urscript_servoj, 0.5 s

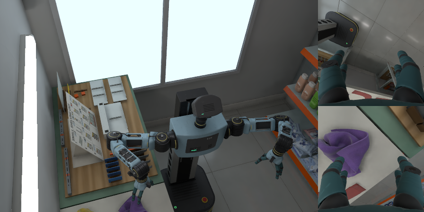R joints 91 110 -69 133 105 -103 -107, 285 -400 114, 4 2 -100, -67 74 -1, 112, tips 19 -66 131, 19 66 131, -19 66 131, -19 -66 131. L joints 101 82 -68 121 112 -109 -106, 357 313 184, 7 -12 -99, 87 49 0, 112, tips 19 66 131, 19 -66 131, -19 -66 131, -19 66 131. Torso joints 565. Base. Camera 1028 -541 1611, -66 19 -73, 26 97 2
servoj([1.5899, 1.9234, -1.2043, 2.3237, 1.8373, -1.8058, -1.8657]) # right
rq_move(0) # right
set_thumb([0.019, -0.066, 0.131]) # right
set_index([0.019, 0.066, 0.131]) # right
set_middle([-0.019, 0.066, 0.131]) # right
set_ring([-0.019, -0.066, 0.131]) # right
servoj([1.7589, 1.4354, -1.1803, 2.1086, 1.9558, -1.9105, -1.8464]) # left
rq_move(0) # left
set_thumb([0.019, 0.066, 0.131]) # left
set_index([0.019, -0.066, 0.131]) # left
set_middle([-0.019, -0.066, 0.131]) # left
set_ring([-0.019, 0.066, 0.131]) # left
set_torso([0.565])
set_base([0.000, 0.000, 0.0000])

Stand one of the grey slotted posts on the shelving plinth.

servoj([1.4599, 2.2531, -1.2091, 2.1428, 1.7399, -1.7493, -2.2239]) # right
rq_move(33) # right
set_thumb([0.019, -0.054, 0.131]) # right
set_index([0.019, 0.054, 0.131]) # right
set_middle([-0.019, 0.054, 0.131]) # right
set_ring([-0.019, -0.054, 0.131]) # right
servoj([1.7591, 1.4334, -1.1804, 2.1082, 1.9541, -1.9112, -1.8455]) # left
set_base([0.000, 0.000, 0.0004])
